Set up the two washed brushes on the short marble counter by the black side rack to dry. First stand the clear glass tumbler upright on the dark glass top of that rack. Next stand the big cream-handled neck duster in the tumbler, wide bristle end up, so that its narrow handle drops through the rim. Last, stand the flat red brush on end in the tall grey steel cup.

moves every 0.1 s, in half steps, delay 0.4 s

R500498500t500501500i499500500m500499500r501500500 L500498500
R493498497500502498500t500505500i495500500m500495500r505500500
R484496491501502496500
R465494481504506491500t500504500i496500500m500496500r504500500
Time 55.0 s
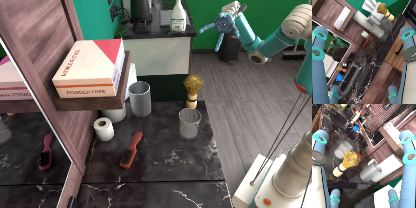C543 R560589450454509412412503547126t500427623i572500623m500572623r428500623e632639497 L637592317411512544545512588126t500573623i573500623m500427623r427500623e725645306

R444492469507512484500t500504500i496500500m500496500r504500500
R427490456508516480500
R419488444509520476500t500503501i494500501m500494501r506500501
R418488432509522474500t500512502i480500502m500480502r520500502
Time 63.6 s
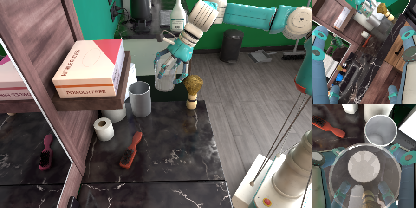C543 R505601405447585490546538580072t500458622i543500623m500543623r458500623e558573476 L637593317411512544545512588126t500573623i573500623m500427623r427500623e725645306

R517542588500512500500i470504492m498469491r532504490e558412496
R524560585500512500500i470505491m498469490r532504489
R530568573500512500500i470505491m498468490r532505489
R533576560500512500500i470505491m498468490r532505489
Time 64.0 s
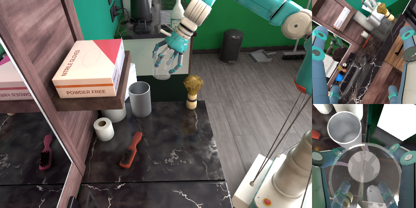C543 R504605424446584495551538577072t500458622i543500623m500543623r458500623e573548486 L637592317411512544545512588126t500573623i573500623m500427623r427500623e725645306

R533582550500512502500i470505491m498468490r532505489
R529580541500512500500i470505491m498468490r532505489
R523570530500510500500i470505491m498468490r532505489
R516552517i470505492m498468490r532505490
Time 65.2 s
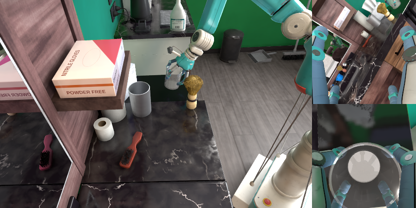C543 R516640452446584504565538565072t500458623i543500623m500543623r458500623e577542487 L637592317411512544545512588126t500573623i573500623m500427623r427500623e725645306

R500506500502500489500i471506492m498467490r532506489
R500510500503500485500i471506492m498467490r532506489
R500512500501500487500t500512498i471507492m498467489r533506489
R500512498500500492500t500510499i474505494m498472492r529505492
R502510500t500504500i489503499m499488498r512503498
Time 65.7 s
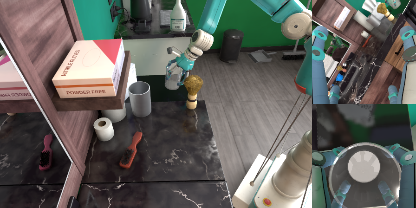C543 R516641452448586505566536566072t500458623i543500623m500543623r458500623e577543487 L637592317411512544545512588126t500573623i573500623m500427623r427500623e725645306

R502504502t500499500i501500500m500501500r499500500
Rt500498500i502500500m500502500r498500500
Rt500497500i503500500m500502500r497500500
Rt500496500i503500500m500503500r497500500
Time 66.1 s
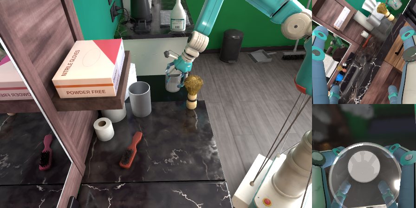C543 R516644452456590506569529566072t500458623i543500623m500543623r458500623e575547488 L637592317411512544545512588126t500573623i573500623m500427623r427500623e725645306

Rt500489500i510500500m500510500r489500500
Rt500486500i513500500m500513500r486500500
Rt500489500i511500500m500510500r489500500
R500500500t500495500i506500500
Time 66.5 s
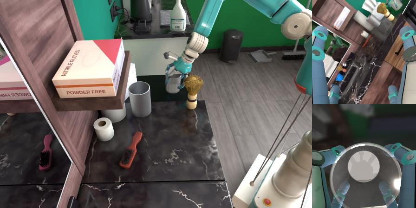C543 R516645452457590506569529566078t500455623i546500623m500546623r455500623e574547488 L637592317411512544545512588126t500573623i573500623m500427623r427500623e725645306

hold
hold
R502486502
R507470503
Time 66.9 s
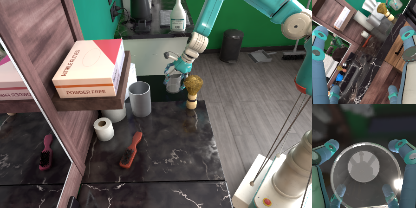C543 R516645452456590506569529566101t500442623i557500623m500557623r443500623e574547488 L637592317411512544545512588126t500573623i573500623m500427623r427500623e725645306

R511448502500498500500
R516428501500496500500t500504500i496500500m500497500r503500500
R524410499498494502500t500505501i495500501m500495501r505500501
R530400498498492502500t500512501i484500501m500484501r516500501
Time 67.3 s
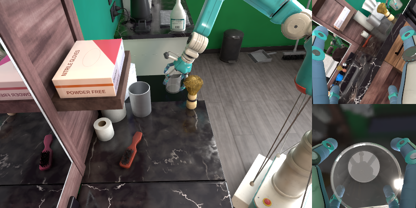C543 R516645452457590506569529566103t500442623i559500623m500558623r442500623e575547488 L637592317411512544545512588126t500573623i573500623m500427623r427500623e725645306

R533394493500490502500t500501500i497500500m500497500r503500500e577434498
R536398486500488502500t500508500i487500500m500487500r513500500e578464522
R537404474498486502500t500495499i506500499m500506499r494500499e570492542
R540412459499484504500e550516551
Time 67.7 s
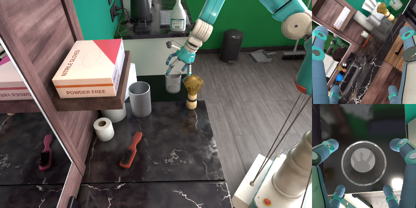C543 R519630452456590505567530568099t500444623i556500623m500556623r444500623e583533485 L637592317411512544545512588126t500573623i573500623m500427623r427500623e725645306

R540432436499482504500e516534546
R535454417497480505500t500498500e482538528
R529480404497480505500
R525498398497480505500
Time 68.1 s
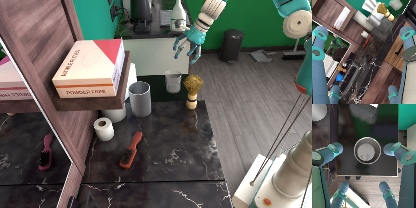C543 R527608449453589500560531573082t500451624i547500624m500546624r454500624e599524489 L637593317411512544545512588126t500573623i573500623m500427623r427500623e724645306

R519512408497482503500
R512516424497486503500
R506518450498490502500
R502514473498494502500
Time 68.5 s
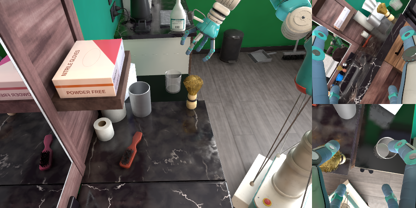C543 R535598432450587492548534581096t500445623i554500623m500554623r446500623e597531495 L637592317411512544545512588126t500573623i573500623m500427623r427500623e725645306

R502506489
R502500498
hold
hold
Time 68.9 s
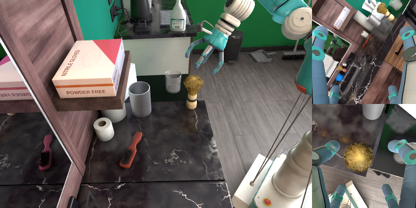C543 R538602415450585486538537585096t500445623i554500623m500554623r446500623e582539491 L637593317411512544545512588126t500573623i573500623m500427623r427500623e725645306

hold
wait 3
R496506499t500502500i498500500m500499500r501500500
R491516496500498500500
R484532493
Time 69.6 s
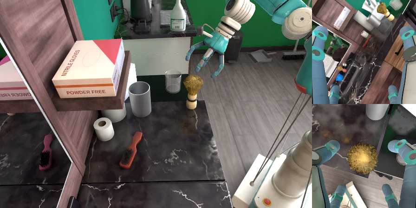C543 R538603413449585485537537585096t500445623i554500623m500554623r446500623e581541490 L637592317411512544545512588126t500573623i573500623m500427623r427500623e725645306

R480544492m500499500r501500500
R482548494
R487544497t500503500i496500500m500496500r504500500
R494534499t500510500i490500500m500489500r511500500
R498522498500500500500t500505500i492500500m500492500r509500500
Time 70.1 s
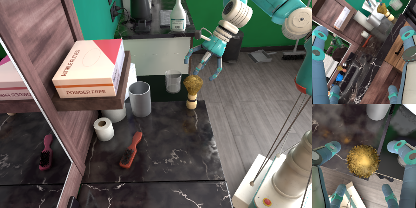C543 R536607413450585484536537586093t500447623i553500623m500554623r446500623e578543489 L637592317411512544545512588126t500573623i573500623m500427623r427500623e725645306

R498510500t500500499i498500500m500498500r502500500
Rt500499500i497500500m500497500r503500500
Rm500497500
Rt500504500i497500500
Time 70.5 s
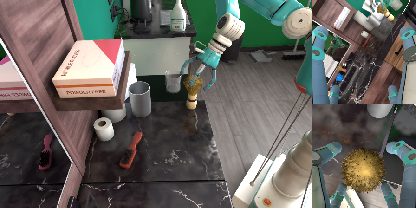C543 R533617411450585484536537586087t500450623i550500623m500550623r450500623e573550488 L637592317411512544545512588126t500573623i573500623m500427623r427500623e725645306

Rt500505500
Rt500507500i490500499m500490499r510500499
Rt500503500i497500500m500497500r503500500
Rt500505500i495500500m500495500r505500500
Rt500505500i495500500m500495500r505500500
